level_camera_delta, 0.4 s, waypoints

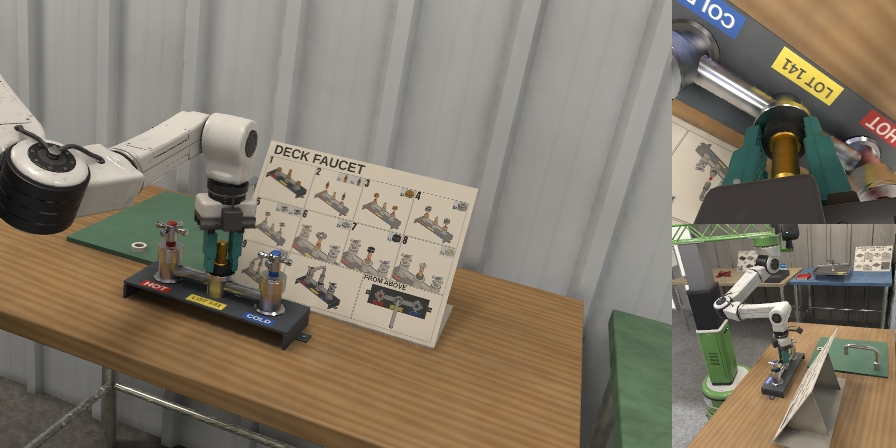R -132 509 1079, 0 100 0, -91 0 -42, 33. Base. Camera 606, 5 35 93, 99 -14 0

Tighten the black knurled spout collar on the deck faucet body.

R500500500500500500510 B500500500
